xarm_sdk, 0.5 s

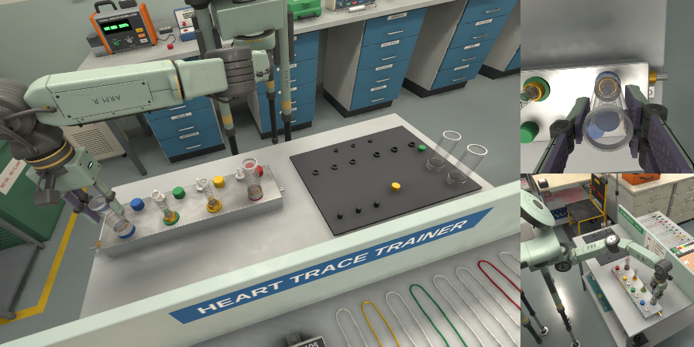R 648 -465 141, 0 0 -100, -8 -100 0, 35. Base. Camera 1040 -175 521, -69 11 -71, 26 96 -11
arm.set_servo_cartesian([647.8, -465.4, 140.7, 180.0, 0.0, -4.6])
arm.set_gripper_position(245)
base.move(0.0, 0.0, 0.0)

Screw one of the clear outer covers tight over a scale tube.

arm.set_servo_cartesian([647.8, -464.5, 139.4, 180.0, -0.1, -14.2])
arm.set_gripper_position(198)
base.move(-0.1, -0.1, 0.0)
